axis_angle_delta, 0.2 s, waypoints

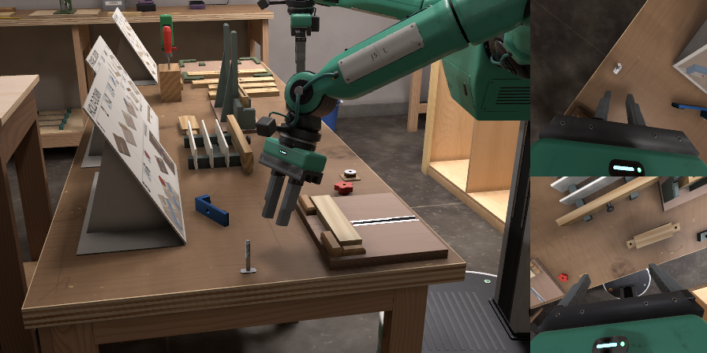R 534 -1 236, 0 0 -100, 0 -100 0, 110. L 587 568 83, 28 21 -94, 63 -78 1, 28. Base. Camera 578 1480 503, 3 -93 -36, -100 -3 -1

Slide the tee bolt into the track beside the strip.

right position: 0.0 0.0 0.0
left position: 2.8 3.5 0.0; rotation: 0.12 -0.17 -0.98 18.3
base: 0.0 0.0 0.0
